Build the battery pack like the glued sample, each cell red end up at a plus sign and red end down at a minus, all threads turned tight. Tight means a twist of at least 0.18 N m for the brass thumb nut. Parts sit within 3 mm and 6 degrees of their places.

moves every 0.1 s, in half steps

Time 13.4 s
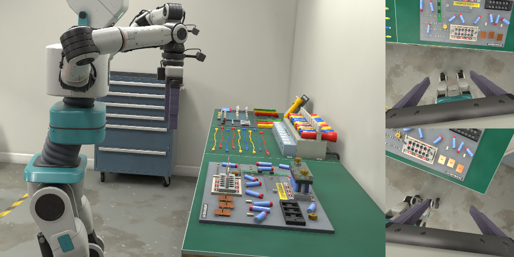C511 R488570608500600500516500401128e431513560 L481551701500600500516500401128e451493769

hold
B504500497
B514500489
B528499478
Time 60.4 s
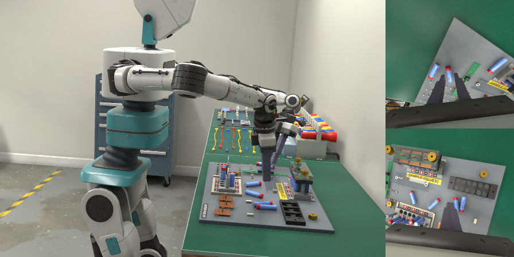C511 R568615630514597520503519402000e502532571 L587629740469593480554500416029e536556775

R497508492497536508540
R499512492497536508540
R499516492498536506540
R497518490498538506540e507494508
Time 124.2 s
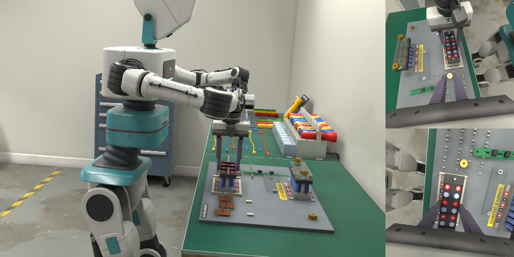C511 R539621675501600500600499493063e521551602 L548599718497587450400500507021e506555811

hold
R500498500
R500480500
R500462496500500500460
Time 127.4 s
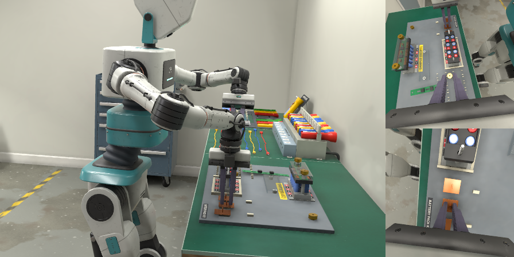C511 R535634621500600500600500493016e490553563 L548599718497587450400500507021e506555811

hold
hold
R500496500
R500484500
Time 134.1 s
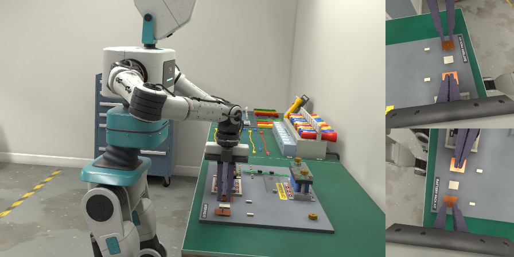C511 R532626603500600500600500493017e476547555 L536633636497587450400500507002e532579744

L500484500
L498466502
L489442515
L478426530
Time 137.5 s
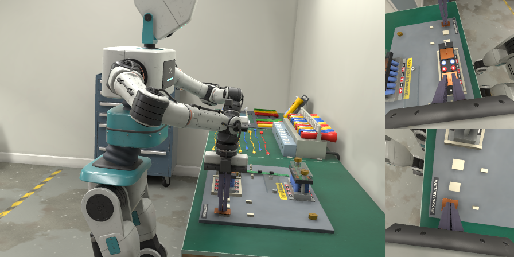C511 R531633604500600500600500493002e477549555 L540616686497587450400501507014e522568791

R501442518 L500468502504512496500
R505424540 L502480506506524494500
R509430566e548480518 L513482513508532493500
R510446583e567484531 L528480522507534491500
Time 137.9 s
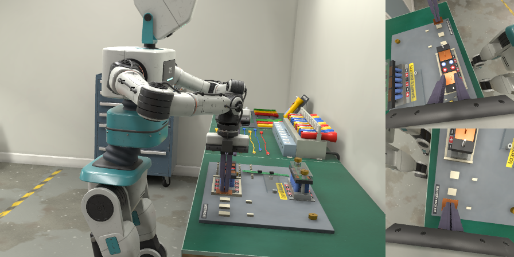C511 R532620611501600500600499493002e482546557 L540610687494588453402504519027e526564789

R509462594e575492542 L540486531509534491500
R509470598e578494552 L551492538509536491500
R512478599 L555498542509536491500
R512484601 L555502542509536489500
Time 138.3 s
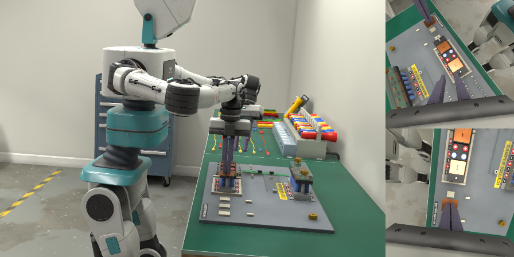C511 R535611634500600499600500493002e500544569 L552608695488592463413508548027e529560787

R512488601 L555506542509536489500
R512492601 L557508542509534489500
R512496603 L555512542509534491500
R510504602e553498586 L555514542509536491500
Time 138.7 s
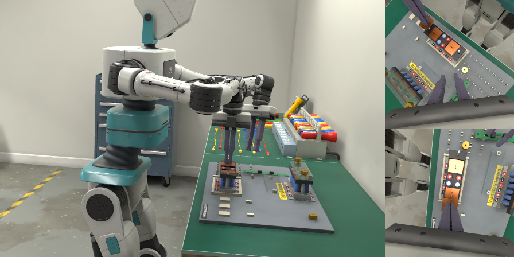C511 R537609657500600499600500493002e515545587 L564609705486595473430510571027e531557784

R509520594 L555518542507536489500
R508532582 L555520540507534489500
R506524548 L553524538509534489500
R503508514 L553530536509536489500
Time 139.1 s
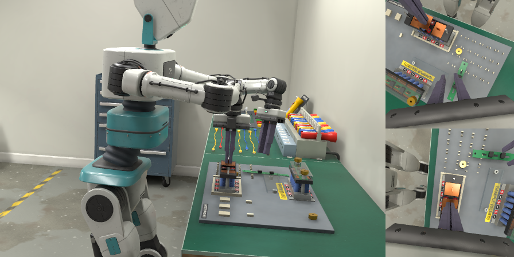C511 R539614674500600499600500493002e522547602 L576614714486598483452509588027e534556779

R500500500 L549538534509536489500e509494481
L540546529509536489500
L530548524509536489500
L519544515509534489500
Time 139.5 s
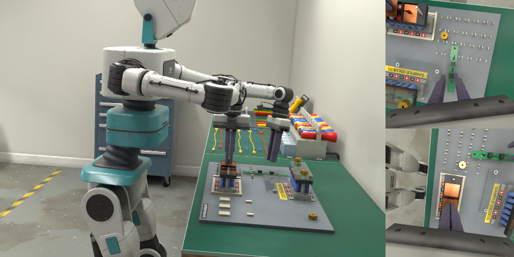C511 R539614674500600500600500493002e522547601 L585624720490599493479505598027e536557775

L511530507507532489500
L504518504507528491500
L502508502504516494500
hold
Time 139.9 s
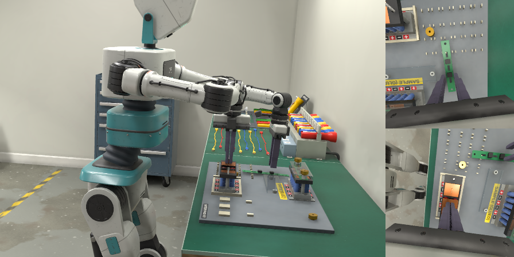C511 R539614674500600500600500493002e522547601 L587628722495600499499501600027e536558774

L500502500500500500500
hold
hold
R500510500 L496518498
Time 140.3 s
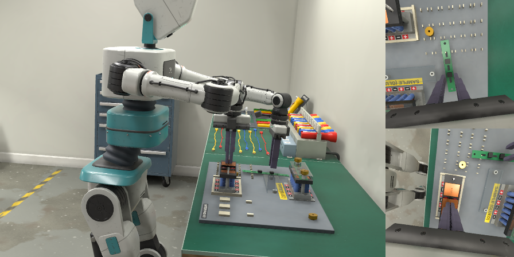C511 R539614674500600500600500493002e522547601 L587629722495600499499501600027e536558774

R500520500498498498500 L496534496
R500522500 L498532498
R500516500 L500520500
R500508500 L500510500
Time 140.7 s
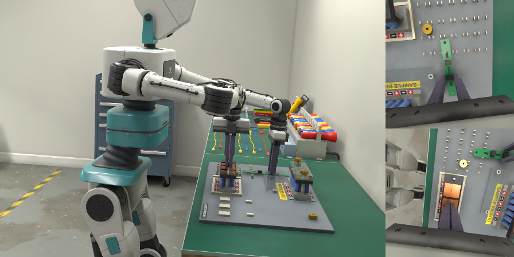C511 R539619674501600499600499494002e522548602 L586635721495600499499501600027e535561773

L500504500
hold
R500502500500500498512 L500500500500500500482
hold
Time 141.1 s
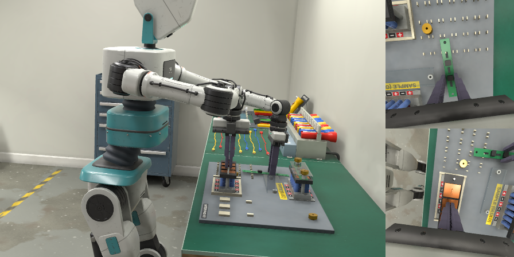C511 R539619674501600499600498494002e521549602 L586635721495600499499501600027e535561773

hold
hold
hold
R500500500
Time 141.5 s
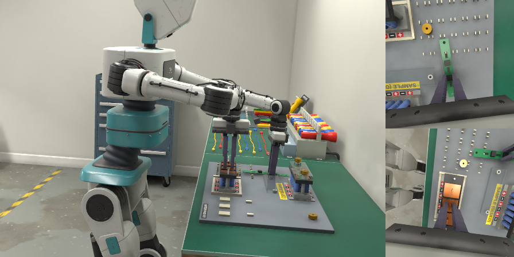C511 R539619674502600499600498494014e521549602 L586635721495600499499501600017e535561773

R500496500 L500496500
R500480500 L500484500
R506462502500500500540 L500472502500498500500
R533454508504500500540 L500472500500490500500
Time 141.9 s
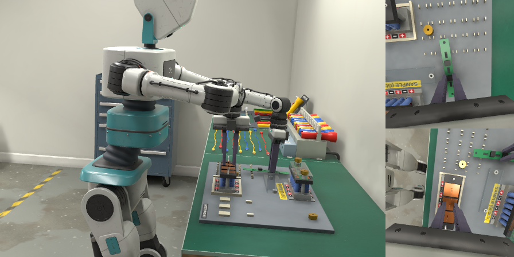C511 R540615674502600499600498494034e522547602 L586632721495600499499501600017e536560774

R563458515512500501535 L500476498500478500500
R586476519524500500500 L496468496502470500500
R594494525534500499500 L489456491502466500500
R596510525538500497500 L478446480502462500500e502478506
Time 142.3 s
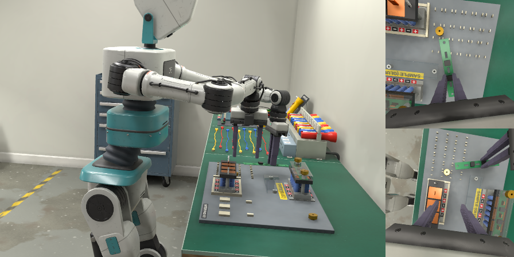C511 R557609679501599515600500494069e522547602 L585624720496600499477500597017e536557775

R596520527538500497500 L466444471502462500500e504476504
R592534525538500497500 L457450465500464500500
R584546524538500497500 L453458459500464500500
R565566517528502496500 L448466454500462502500
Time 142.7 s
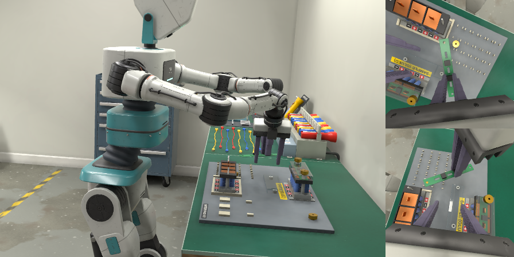C511 R577616684501590543600501494069e521557604 L576613712498600499451500587017e536554776

R543576511516502497500 L446472452502462502500
R521552506508500497500e495524514 L444476454502464500500
L444480452500464500500
L442484450500462500500
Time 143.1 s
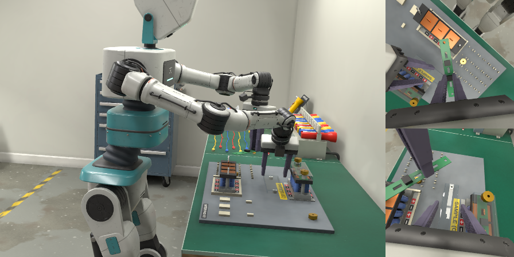C511 R583626686502587550600501495069e520563608 L566608703498600499431500572017e538554771

L442488448500462500500
R502502498 L444490450500462500500e512484469
L444494452502462502500e514476467
L442498450500462502500
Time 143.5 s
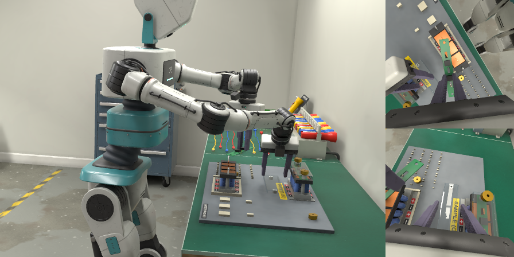C511 R583626686503587550600500494069e520563608 L551605691499600499411500546017e540551764

L442504450500464500500
L451510458500464500500
L463518469500464500500
L479520482500466500500
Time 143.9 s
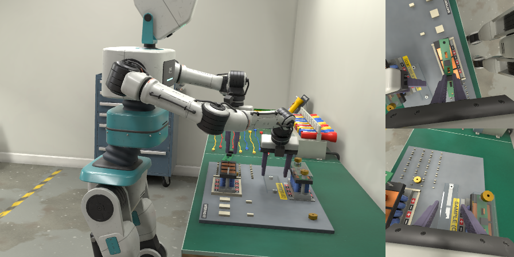C511 R583626686503587550600500494069e520563608 L541608681500600500402500519017e542554756

L491516493500472500500
L498508498500486500500
L500504500500496500500
hold
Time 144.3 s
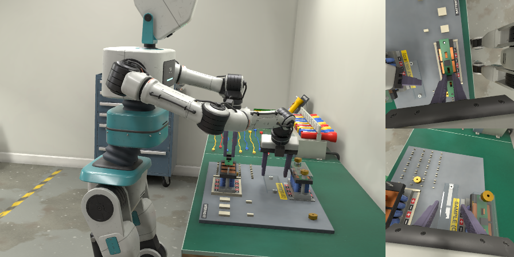C511 R583626686503587550600500494069e520563608 L539610680500600500400500506017e541556754

hold
R500506500 L500506498500500504500
R498512502 L500512498500500506500
R498514502 L500516498
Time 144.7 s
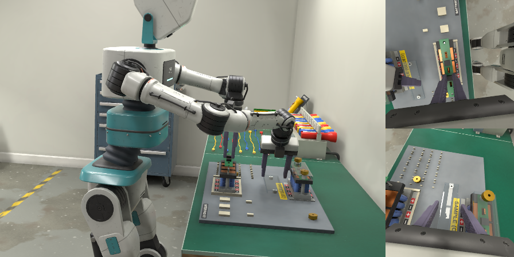C511 R583627686503587550600500494069e520564609 L539611680498600500400498506017e541557754

R498516500 L500518500
R498520500 L500518500
R498524502 L500518500
R500524502 L502518500
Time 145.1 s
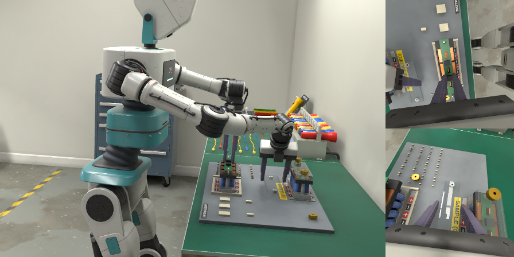C511 R582632686503587550600500494069e519566609 L539615680497600500400497506017e541559754

R500520500 L500518502
L500512502
R500502500
R500500500500500500481 L500500498500500500510
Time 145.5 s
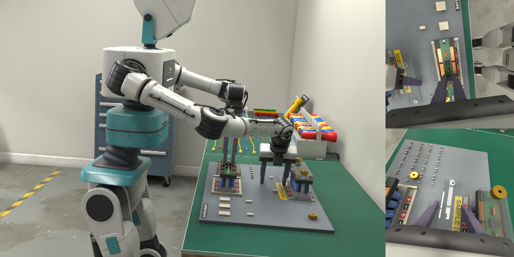C511 R582634686503587550600500494069e519567610 L539618680497600500400497506017e540560755

L500500500500500500508
L500500500
hold
R500496500 L500498500
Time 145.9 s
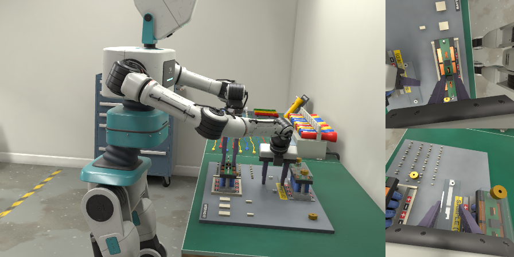C511 R582635686503587550600500494057e519567610 L539618680497600500400497506025e540560755

R500484500500500500492 L500480500
R500472500 L500464500
R500480500 L500470500500490500500
R500492500 L500482500502476500500
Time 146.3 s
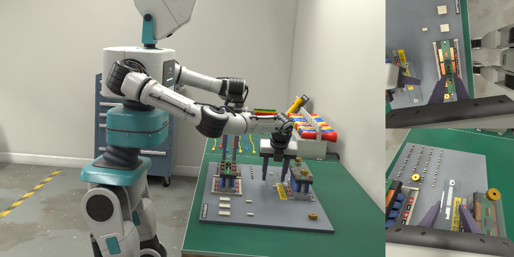C511 R582631686503587550600500494057e519566609 L539613680498600500400498503025e541557754

L502478502502468500500e504482502
L502470506500464500500e507460512
L503462516500464500500e506460520
L506460526500464500500e502470524
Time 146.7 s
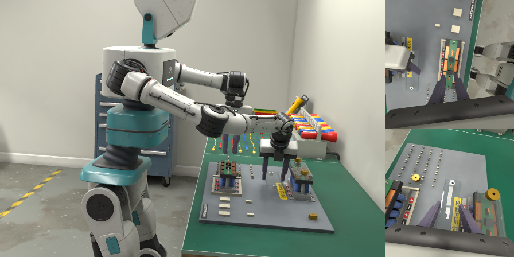C511 R582630686503587550600500494057e519565609 L540606682498600500403498477025e542551756

L511464533500462500500e500460530
L511468537502462500500e497462540
R500500500 L511474541502464500500e493478543
R500496500 L511480543500464500500e491484541
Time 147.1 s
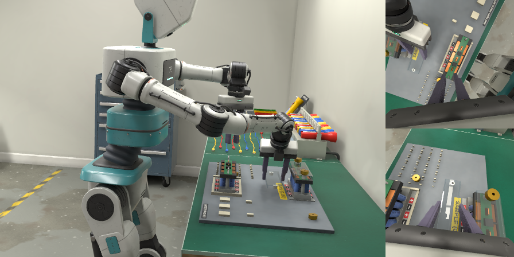C511 R582630686503587550600500494057e519565609 L542599690498600500413498450025e541544764

R496472498 L514484547500462500500e488492547
R490440497 L514486547502462500500
R471424492 L512490549502464500500
R451422488 L512494549500464500500
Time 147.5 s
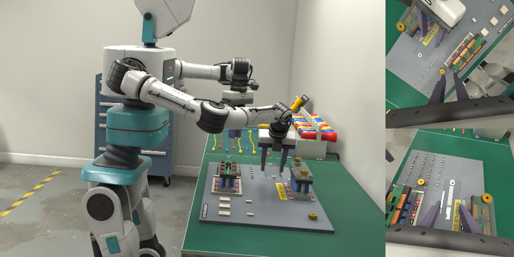C511 R579619685503587550600500494057e519561604 L545596701499600499432499427025e538543774

R433430483e483472431 L514496549500464500500
R420444480 L514500547502464500500
R412458477 L514504547502462500500
R408468477 L513510545502462500500
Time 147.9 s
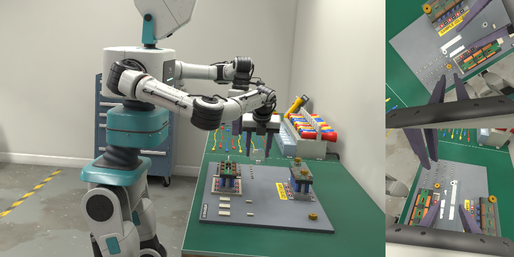C511 R562606681504587550600499494057e514557589 L548596711499600499455499410025e534543784

R404482475500500502500 L511518537502464498500
R406494475 L506522526502464498500
R420514480 L503520514500468500500e491502513
R443530486 L502514506500474500500
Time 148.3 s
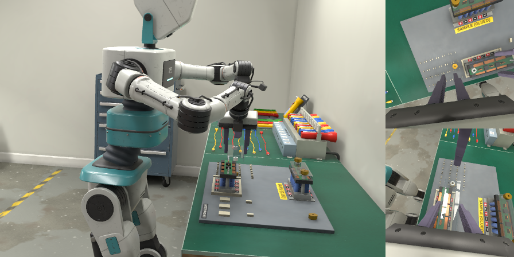C511 R543605676504587550600499493057e505557577 L550600718500600500481500402025e530545789

R469524494 L502506502500486500500
L500502500500496500500
hold
R500500500
